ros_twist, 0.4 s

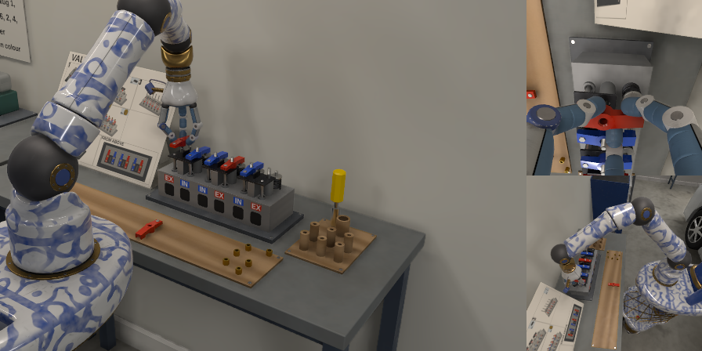R 578 121 147, -2 -6 -100, 89 -46 1, 21, tips 0 -19 146, 14 8 146, -18 10 147. Base. Camera -567 -798 737, 78 46 -43, 52 -85 4

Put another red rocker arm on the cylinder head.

twist: {linear: {x: 0.001, y: 0.000, z: -0.039}, angular: {x: 0.00, y: 0.00, z: 0.00}}
gripper: {position: 0.006}
thumb: {thumb_x: 0.000, thumb_y: -0.003, thumb_z: 0.001}
index: {index_x: 0.000, index_y: 0.000, index_z: 0.000}
middle: {middle_x: 0.000, middle_y: 0.000, middle_z: 0.000}
cmd_vel: {linear: {x: 0.000, y: 0.000}, angular: {z: 0.000}}
